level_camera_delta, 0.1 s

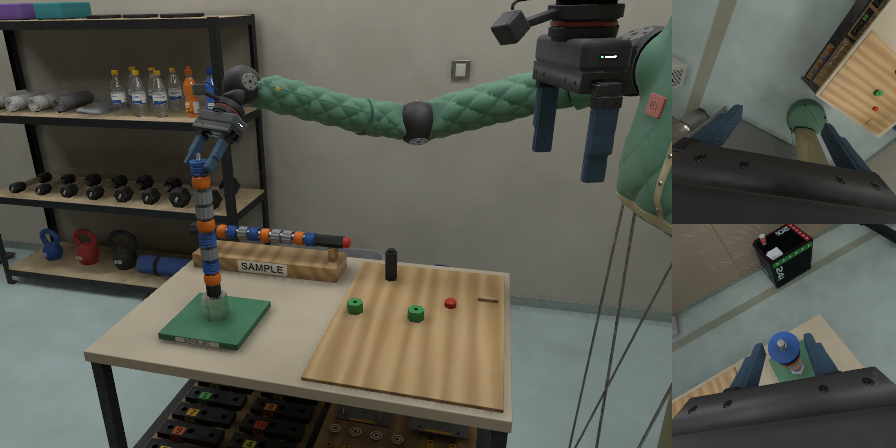R -302 321 1175, -41 71 -58, -81 0 58, 54. L 245 160 589, 0 100 0, -7 0 100, 110. Base. Camera 1503, -1 37 93, 100 2 0

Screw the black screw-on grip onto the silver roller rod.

R501500502 L500500500 B500500500
